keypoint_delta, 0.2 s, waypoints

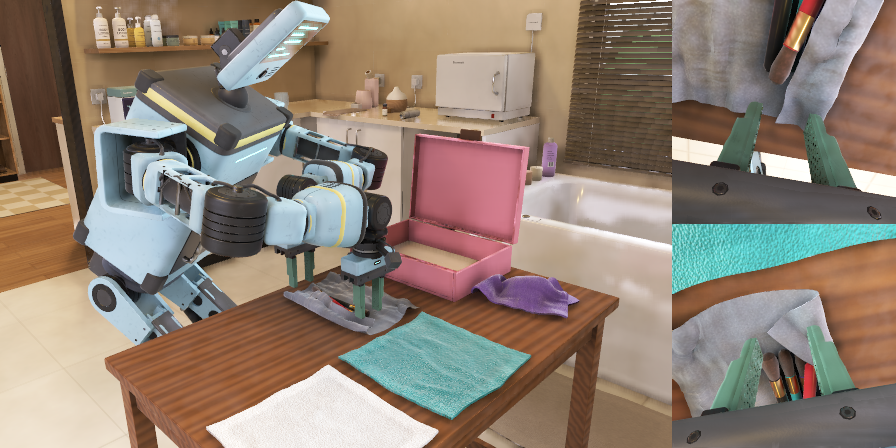R 53 525 1047, -1 100 0, -72 -1 -69, 40. L -94 525 1203, -1 100 0, -72 0 -69, 37. Base. Camera 1287, -1 31 95, 100 3 0

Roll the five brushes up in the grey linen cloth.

R501518500499500500499499500 L500518500498501499499501499 B500500500
